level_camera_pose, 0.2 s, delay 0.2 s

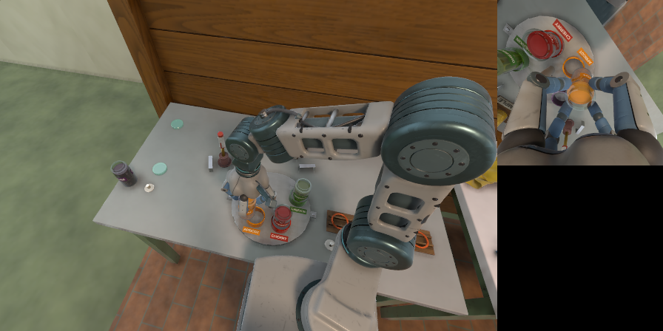R -3 602 301, -1 100 0, -98 -1 19, 48, tips 0 -34 156, 34 0 157, 0 33 157, -33 0 157. Base. Camera 756, 0 82 57, 100 0 0
R499651325499600500402499519048t500500500i500500500m500500500r500500500 B500500500

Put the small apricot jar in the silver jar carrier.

R506654324500600500400500507033t500513495i478498491m500478490r521498491
